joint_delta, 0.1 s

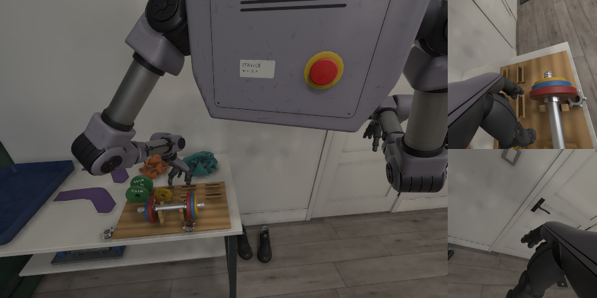R joints 9 16 99 15 -71 3, 531 -361 1147, 0 0 -100, 100 0 0, 96, tips 15 -12 123, 26 105 124, 5 106 125, -16 106 122, -40 102 103. L joints -31 33 104 37 -58 -33, 221 419 980, -28 23 -93, -74 56 36, 72, tips 15 -18 125, 26 -104 125, 5 -106 126, -16 -106 122, -34 -75 109. Torso joints 773. Base. Camera -405 -18 1590, 82 28 -51, 31 -95 -2

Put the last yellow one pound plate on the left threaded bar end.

L499523480499537592496t500501500i500501500m500501500r500500500l496481498 B500500500
